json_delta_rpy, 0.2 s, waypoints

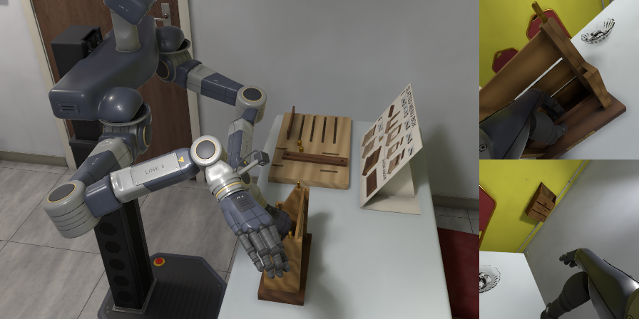R 473 -540 376, 27 -32 -91, 58 -70 42, 96, tips 15 -12 123, 21 106 124, 4 106 125, -13 107 122, -28 104 102. L 465 -223 81, 1 0 -100, -99 10 -1, 4, tips 15 -35 125, 24 -55 126, 6 -54 125, -10 -43 56, -22 -42 51. Base. Camera 547 -1199 1084, -15 80 -58, 99 16 -3

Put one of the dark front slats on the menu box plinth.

{"right": {"position": {"x": 0.0, "y": -0.2, "z": -0.1}, "rotation": {"roll": 0.3, "pitch": -0.4, "yaw": 0.1}, "thumb": {"thumb_x": -0.1, "thumb_y": 0.1, "thumb_z": 0.0}, "ring": {"ring_x": 0.0, "ring_y": -0.1, "ring_z": 0.0}, "little": {"little_x": 0.0, "little_y": -0.1, "little_z": 0.0}}, "left": {"position": {"x": 0.0, "y": -0.1, "z": 0.0}, "grip": 0.19, "thumb": {"thumb_x": -0.1, "thumb_y": 8.6, "thumb_z": 0.0}, "index": {"index_x": -0.1, "index_y": -9.9, "index_z": -0.2}, "middle": {"middle_x": -0.4, "middle_y": -9.5, "middle_z": -0.1}, "ring": {"ring_x": -0.1, "ring_y": 0.8, "ring_z": 1.9}, "little": {"little_x": 0.2, "little_y": 0.5, "little_z": 2.0}}, "base": {"forward": 0.2, "left": -0.3, "turn_left": 0.0}}
